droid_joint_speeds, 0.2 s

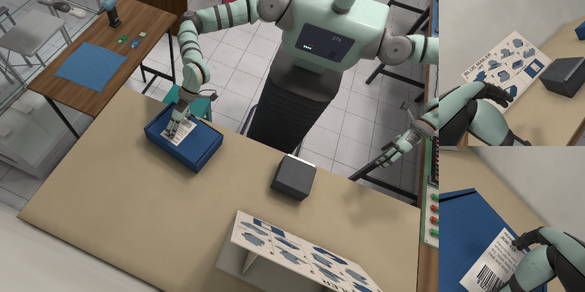R joints 52 69 -32 99 75 -86 75, 594 -359 81, 4 -1 -100, 97 -22 4, 81, tips 13 -10 104, 18 89 104, 4 91 104. L joints 47 114 -41 131 89 -27 48, 459 299 172, 20 -24 -95, -93 25 -26, 75, tips 13 5 105, 18 -83 105, 3 -83 105. Torso joints 206. Base. Camera 1036 -100 905, -46 -11 -88, -39 92 9

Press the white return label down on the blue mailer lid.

[0.00, 0.00, 0.00, 0.01, 0.00, 0.00, 0.01, 0.03, 0.000, 0.015, 0.003, -0.001, -0.023, 0.006, 0.000, -0.041, 0.007, 0.00, 0.01, 0.00, 0.01, 0.00, 0.01, 0.00, 0.08, 0.000, 0.000, 0.000, 0.000, 0.000, 0.000, 0.000, 0.000, 0.000, 0.000, 0.000, 0.000, 0.00]
